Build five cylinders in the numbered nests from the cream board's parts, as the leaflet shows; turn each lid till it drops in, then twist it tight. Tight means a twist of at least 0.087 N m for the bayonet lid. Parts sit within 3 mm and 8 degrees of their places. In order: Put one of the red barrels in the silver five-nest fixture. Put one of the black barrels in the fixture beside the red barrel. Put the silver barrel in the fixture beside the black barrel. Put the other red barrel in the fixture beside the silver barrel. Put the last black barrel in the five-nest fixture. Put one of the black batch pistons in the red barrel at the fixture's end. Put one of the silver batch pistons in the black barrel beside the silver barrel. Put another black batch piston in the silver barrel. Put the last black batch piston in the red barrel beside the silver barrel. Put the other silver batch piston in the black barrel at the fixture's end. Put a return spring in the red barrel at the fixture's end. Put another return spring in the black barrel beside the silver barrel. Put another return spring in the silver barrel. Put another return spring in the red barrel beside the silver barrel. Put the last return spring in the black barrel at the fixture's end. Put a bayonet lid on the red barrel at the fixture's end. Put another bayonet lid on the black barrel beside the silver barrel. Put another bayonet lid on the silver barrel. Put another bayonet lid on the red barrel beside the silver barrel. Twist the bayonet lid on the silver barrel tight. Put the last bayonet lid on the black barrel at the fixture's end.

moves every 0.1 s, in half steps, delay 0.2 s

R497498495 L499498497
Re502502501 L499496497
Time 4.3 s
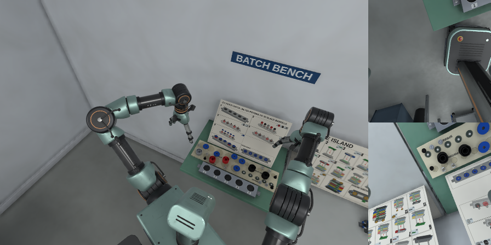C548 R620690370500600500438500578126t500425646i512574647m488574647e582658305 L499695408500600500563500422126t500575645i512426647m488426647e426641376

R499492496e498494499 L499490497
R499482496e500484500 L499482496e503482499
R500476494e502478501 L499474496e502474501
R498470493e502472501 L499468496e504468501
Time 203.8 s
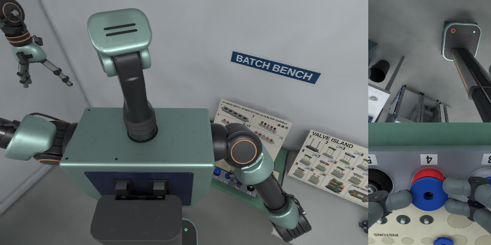C548 R580764374506599508410502543031t500474630i512520631m488522631e584670298 L381614397500600500600500500126t500575645i512426647m488426647e358560321

R499500502488500504500
R497500503492500506500
hold
R503500499497500501500
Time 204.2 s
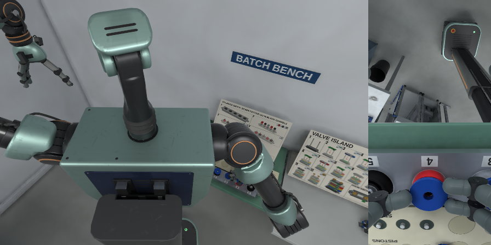C548 R580764374503600501410502543031t500474630i512520631m488522631e584672301 L381614397500600500600500499126t500575645i512426647m488426647e358560321

hold
hold
R501500498
hold
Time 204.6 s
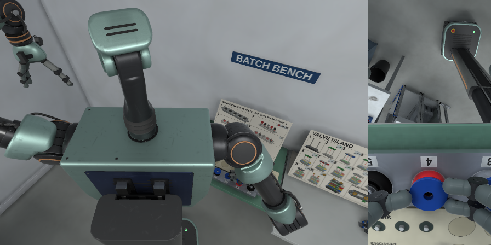C548 R580765374502600500410502543031t500474630i512520631m488522631e584673302 L381614397500600500600500499126t500575645i512426647m488426647e358560321

hold
R501502498500502500500
R501506498500510500500
R500504500500536500500
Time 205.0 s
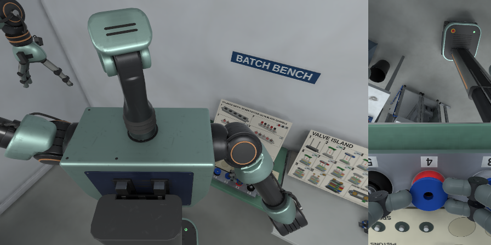C548 R580765374502600500410502544031t500474630i512520631m488522631e584673302 L381614397500600500600500499126t500575645i512426647m488426647e358560321

R500504500500562500500t500514492m500488495
R500506500500580500500t500516491i500489495m500487494
R502508501500586500500t500517491i500488495m500486494
R503508499500582500500
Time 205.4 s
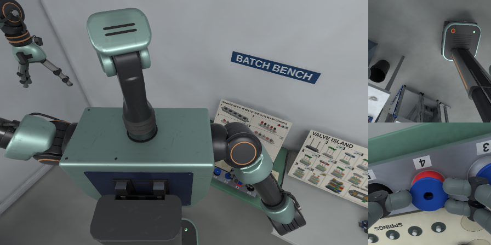C548 R580765374502600499428502569031t500474630i512521631m488523631e583673303 L380614397500600500600500500126t500575645i512426647m488426647e358560321

R503508499500574500500t500517490
R503508499500562500500
R503508497500548500500
R503508497500536500500
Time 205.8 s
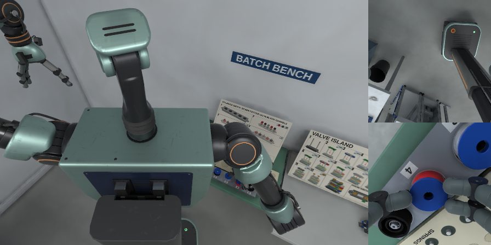C548 R580765374502600498480502598031t500474630i512521631m488523631e583674304 L380614397500600500600500499126t500575645i512426647m488426647e358560321

R503508497500526500500
R503508497500518500500
R503508497497512501500
R503508497497508501500
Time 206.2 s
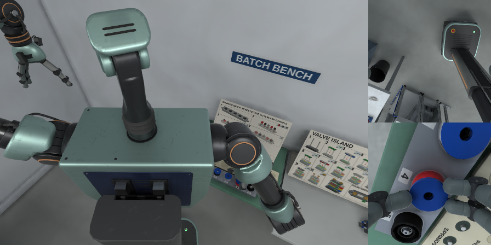C548 R580765375501600499499501600031t500474630i512521631m488523631e583674304 L380614397500600500600500499126t500575645i512426647m488426647e358560321

hold
R504508495500502500500
hold
hold
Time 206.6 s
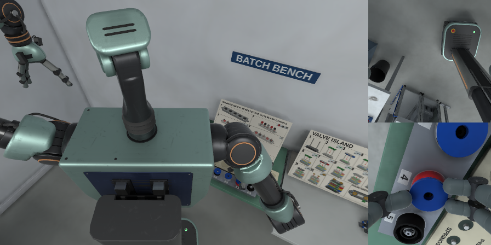C548 R580765375501600498502502600031t500474630i512521630m488523631e583674304 L380614397500600500600500499126t500575645i512426647m488426647e358560321

R504508495498504499500
R504510495498510499500
R504510495500520500500
R504512495500528500500
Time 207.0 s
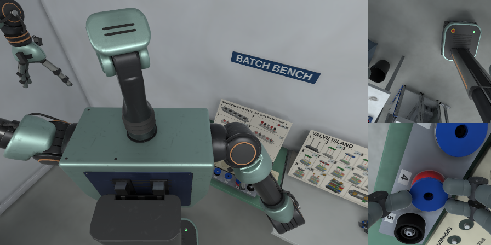C548 R580765375501600498505502600031t500474629i512521630m488523631e583674304 L380614397500600500600500499126t500575645i512426647m488426647e358560321

R504512495497530501500
R503510497497528501500
R503510497500524500500
R504510495500516500500
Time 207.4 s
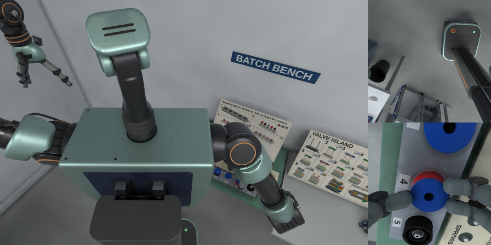C548 R580766375500600498524502597031t500474629i512521631m488523631e583674304 L380614397500600500600500500126t500575645i512426647m488426647e358560321

R504510495500512500500
R504510495497508501500
R504510495497506501500
hold
